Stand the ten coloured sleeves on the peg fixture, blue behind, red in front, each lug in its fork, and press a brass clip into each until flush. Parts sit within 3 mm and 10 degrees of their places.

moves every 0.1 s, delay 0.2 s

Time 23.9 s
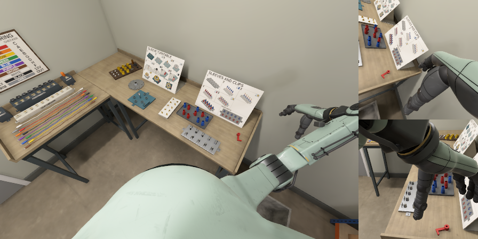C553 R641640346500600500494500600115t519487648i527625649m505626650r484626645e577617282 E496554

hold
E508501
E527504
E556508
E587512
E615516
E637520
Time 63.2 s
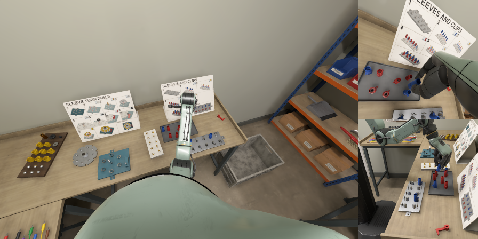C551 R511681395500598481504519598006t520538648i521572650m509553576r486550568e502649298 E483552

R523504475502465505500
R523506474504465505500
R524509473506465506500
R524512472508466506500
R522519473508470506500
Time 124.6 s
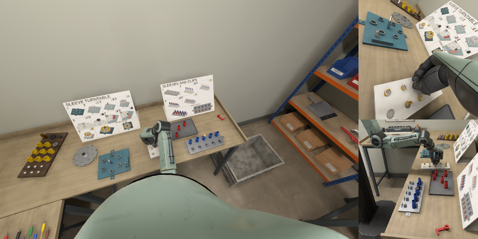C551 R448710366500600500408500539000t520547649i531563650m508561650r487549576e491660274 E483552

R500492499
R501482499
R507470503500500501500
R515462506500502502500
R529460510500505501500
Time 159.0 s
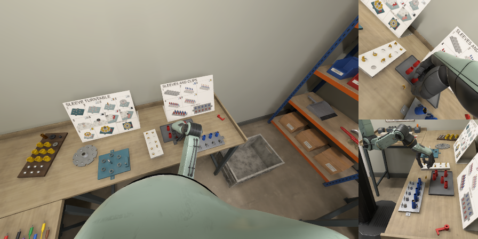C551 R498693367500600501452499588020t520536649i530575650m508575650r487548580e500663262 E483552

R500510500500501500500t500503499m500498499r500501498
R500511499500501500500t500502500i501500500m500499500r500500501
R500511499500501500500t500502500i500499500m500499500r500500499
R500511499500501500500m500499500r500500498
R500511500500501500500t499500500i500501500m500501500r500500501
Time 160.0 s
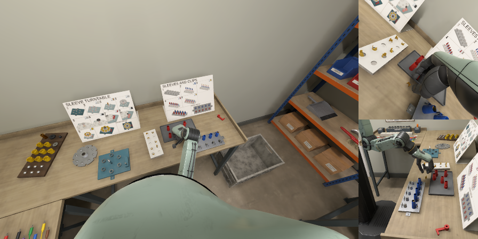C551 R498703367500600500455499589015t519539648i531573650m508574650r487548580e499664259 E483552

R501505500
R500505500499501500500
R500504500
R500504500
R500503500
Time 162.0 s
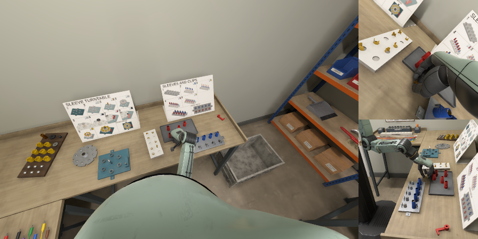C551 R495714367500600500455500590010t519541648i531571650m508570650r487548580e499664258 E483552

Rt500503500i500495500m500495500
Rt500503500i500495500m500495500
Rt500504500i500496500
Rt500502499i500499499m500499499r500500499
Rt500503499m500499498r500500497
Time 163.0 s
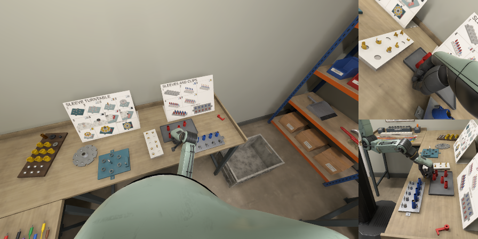C551 R495713367500600500448500585000t520546649i531562650m509564651r487549576e499664260 E483552

R500500500500491500500
R500500500
hold
hold
Rt499503500m500498499
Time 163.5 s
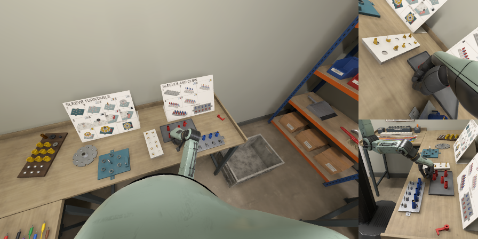C551 R495713367500600500436500577000t520546648i531562650m508563651r487549574e500663263 E483552

Rt500501500m500499500
Rt500499500m500501500
Ri500501500
R500500500500505500500i500502500m500501500
R500500500500512500500t500499500m500501500
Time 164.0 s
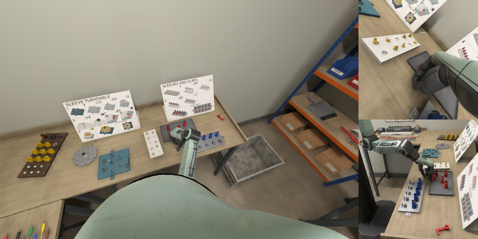C551 R495713367500600500436500577000t520545649i531562650m508564651r487549574e500663263 E483552

R500500499500515500500t500497500i500504500m500503500
R500500500500515500500t500492500i500509500m500508499r500500502
R500500500500510500500i500510500m500509499r500499504
Rt500496500i500507500m500506499r500499505
hold
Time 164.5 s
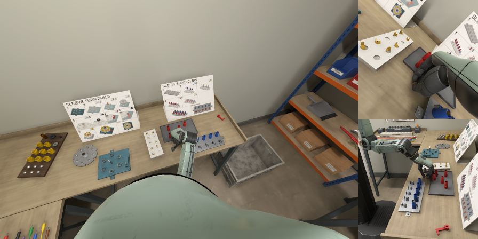C551 R495713367500600500455500589010t520540649i531569650m508570650r487549575e499664259 E483552

Rt500501500r500500502
hold
Rt500503500i500499500m500499500r500500501
Rt500505500i500496500m500495500
Rt500505500
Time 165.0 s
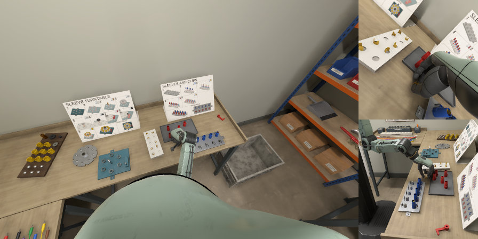C551 R495713367500600500456500590016t520538649i531573650m508574650r487549579e499664258 E483552

Rt499505500i500496500m500495500
Rt499505500i500496500m500495500
Rt500505500i500496500m500495500
Rt500505500i500495500m500495500
Rt500502500i500495500m500496500
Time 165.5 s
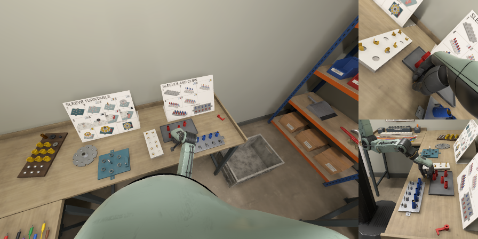C551 R495713367500600500456500590002t519546649i531568650m508566650r487548580e499664258 E483552

Rt500502499i499500500m500499499
Rt500504498i499500499r500500497
Rt500507498i500499499m500498499r500500496
R500499500t500505499m500497499
R500492500m500496499r500500497
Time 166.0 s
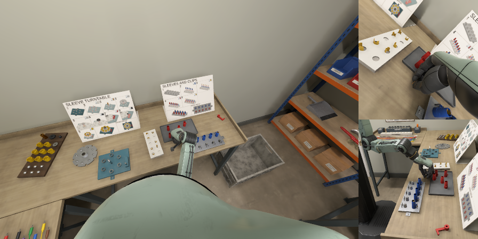C551 R495713367500600500456500590000t520548648i530565650m508565650r487549578e499664258 E483552

R501482500
R505471502502500499500r500501498
R512462505504501498500
R524459505507503495500
R537462505508505492500
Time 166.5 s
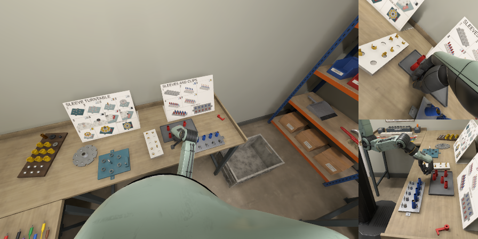C551 R497704368501600503456498590000t520548649i531564650m508564650r487549574e499664258 E483552

R548476504508507488500
R553492503507508485500
R549506501505507485500
R541514500503505486500
R526518499502503490500
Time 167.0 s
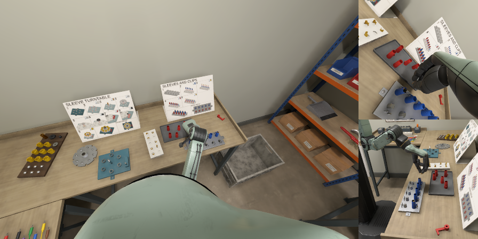C551 R521690371522596515465493593000t520548649i531564650m508564650r487550574e500664258 E483552

R511517499501502495500
R503511499
R501504499500500499500
hold
R500500500
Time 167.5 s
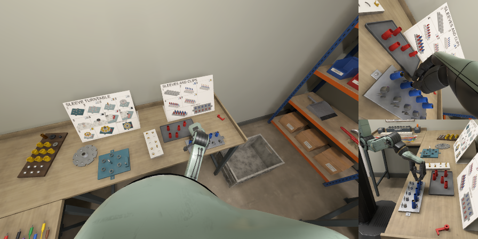C551 R531697370533593516468495595000t520548649i531564650m508564650r487550574e500664255 E483552

R500501500500501500500
R500502500502505500500
R500504499503508501500
R499505499502505501500i499499500
R499504500501502500500r500500501
R498502501t500503499
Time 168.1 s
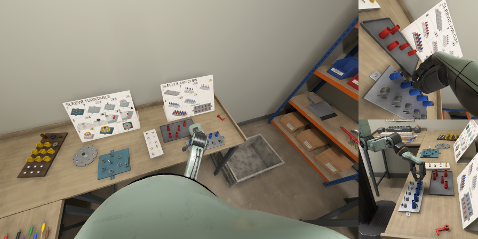C551 R531698370534593516476492597000t520548649i531564650m508564650r487550574e499664252 E483552

R497501500500500501500
R500500501498500507500
R504499502495500514500
R506499503494499517500
R507500503495500517500
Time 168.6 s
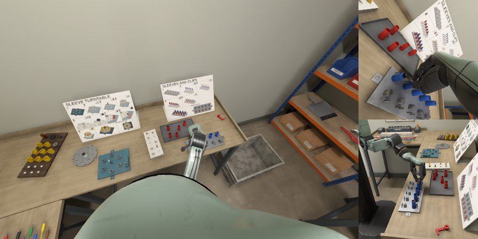C551 R531699370530594515477492597000t520548649i531565650m508564650r487550575e499664253 E483552

R506501502496500514500
R505501500497500510500
R504501500497500507500
R503501500498500505500
hold
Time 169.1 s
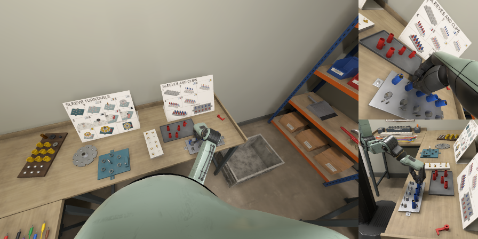C551 R532700371503600507478494597000t520548649i531565650m508564650r487550575e505663263 E483552

hold
R500500500
hold
Rt500501500i500501500m500501500
Rt501500500
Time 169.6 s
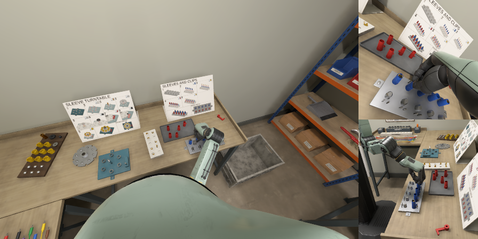C551 R533700371498600505479494598000t520548649i531565650m508564650r487550575e507662264 E483552

Rt500501500
Ri500501500m500501500
hold
Ri500501500
Ri500501500m500501500
